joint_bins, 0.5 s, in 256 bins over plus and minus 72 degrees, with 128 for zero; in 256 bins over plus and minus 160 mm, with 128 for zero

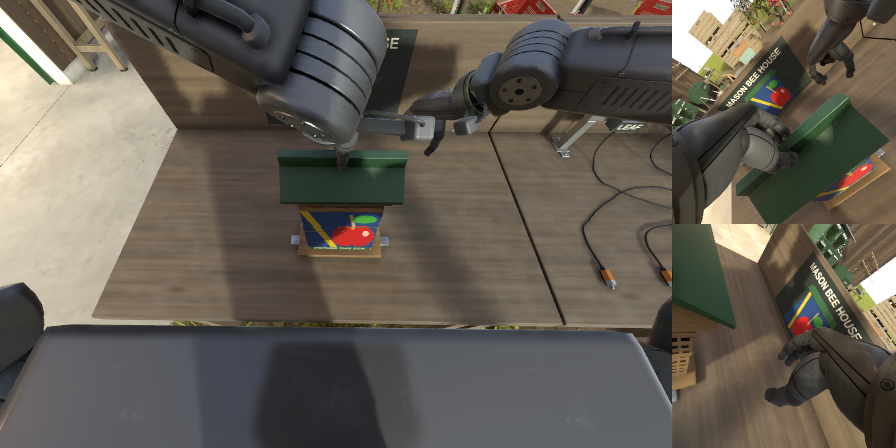R joints 119 57 -119 121 84 -45 27, 485 -153 220, 0 -1 -100, 77 64 0, 41, tips 12 12 105, 20 66 105, 5 66 105, -8 33 55, -18 33 50. L joints 143 16 -113 131 89 -65 109, 376 -6 293, 0 0 -100, -100 5 0, 11, tips 14 -28 105, 20 -53 105, 5 -52 104, -9 -36 47, -18 -35 42. Torso joints 713. Base. Camera 118 -1 564, 48 1 -88, 1 -100 0

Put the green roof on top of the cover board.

128 128 128 128 128 128 128 129 128 128 128 128 128 128 128 128 128 128 128 128 128 128 128 127 127 127 129 125 128 130 0 128 128 128 128 128 128 128 128 128 128 128 128 128 128 128 128 128 128 128
